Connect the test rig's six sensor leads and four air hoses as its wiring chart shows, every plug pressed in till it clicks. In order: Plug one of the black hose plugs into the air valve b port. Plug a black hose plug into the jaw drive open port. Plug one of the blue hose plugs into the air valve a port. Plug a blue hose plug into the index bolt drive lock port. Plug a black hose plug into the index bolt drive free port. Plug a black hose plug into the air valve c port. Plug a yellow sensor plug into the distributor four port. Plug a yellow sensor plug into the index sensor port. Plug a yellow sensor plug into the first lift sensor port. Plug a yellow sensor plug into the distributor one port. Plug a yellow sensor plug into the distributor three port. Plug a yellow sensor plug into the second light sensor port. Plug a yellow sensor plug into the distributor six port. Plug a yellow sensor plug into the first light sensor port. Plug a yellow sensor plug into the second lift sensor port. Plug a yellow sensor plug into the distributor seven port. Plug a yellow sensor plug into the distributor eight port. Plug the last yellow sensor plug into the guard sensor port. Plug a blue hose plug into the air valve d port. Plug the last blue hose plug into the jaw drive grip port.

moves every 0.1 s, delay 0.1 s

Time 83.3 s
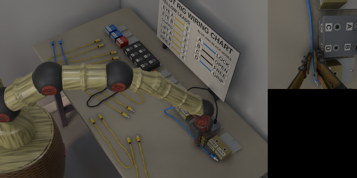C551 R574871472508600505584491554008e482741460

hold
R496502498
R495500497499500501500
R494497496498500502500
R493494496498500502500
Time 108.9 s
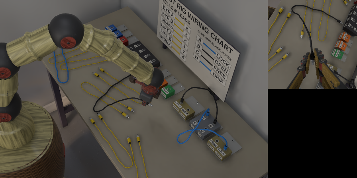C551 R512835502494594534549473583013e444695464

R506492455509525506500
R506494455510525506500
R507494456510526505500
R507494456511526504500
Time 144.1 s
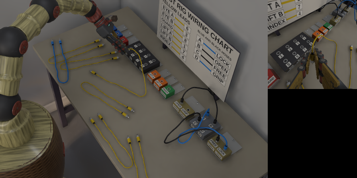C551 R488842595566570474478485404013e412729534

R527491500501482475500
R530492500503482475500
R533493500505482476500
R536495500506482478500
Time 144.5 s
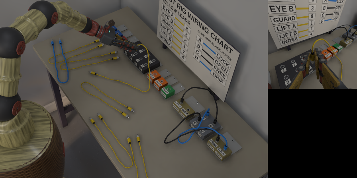C551 R501839595590543494498490400013e411733530

R538500501507484481500
R537507502507486484500
R531516503505489489500
R522523503504492493500
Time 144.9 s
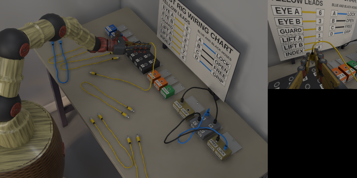C551 R517841596597518517517497402013e418745525

R512524501502495496500
R505522499
R501515499
R499509499
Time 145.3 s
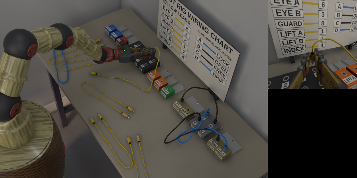C551 R523851597597513522523498403013e423757526

R499503499
R499500498
R499499498
Re497514495
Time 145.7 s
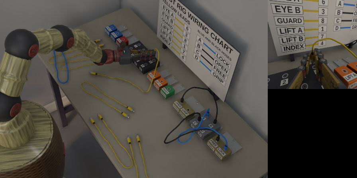C551 R523853597596513523523498403013e424760526

Re497514495
hold
Re498510499
R499499496500501499500
R500501493
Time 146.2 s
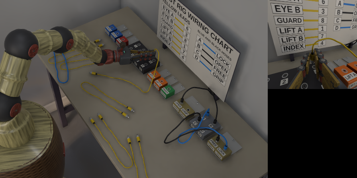C551 R523853597597513523523498403013e423761525

R500502494
R500502497
R499502499
R499502499
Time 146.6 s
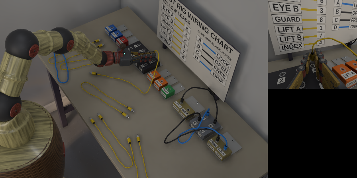C551 R523855595597513522522498403013e423762525

R499502499
R499502499
R499503499
R498505499
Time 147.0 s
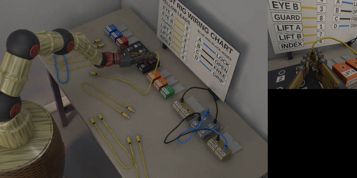C551 R523857595597512521522498402013e423764525

R498506499
R498508499
R497509499
R497511498
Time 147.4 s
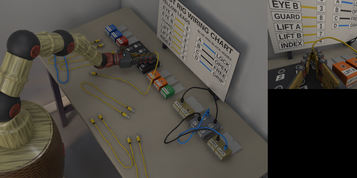C551 R523858595597511521521498402013e424766526

hold
hold
R498501498
R498497499
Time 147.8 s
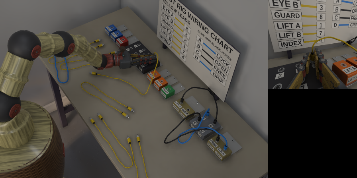C551 R523859595597510521522498402013e424768526

R498496499
hold
hold
R498496499500499500512
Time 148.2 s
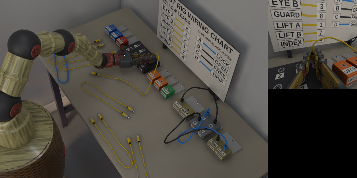C551 R523859596597512521522498402013e424766526

Re499509496
hold
R498497499501500500500
hold
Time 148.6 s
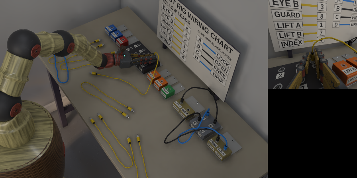C551 R522858596597512522523497403018e423766525

hold
R493496497
R481493494e490498498
R471483492499501501500
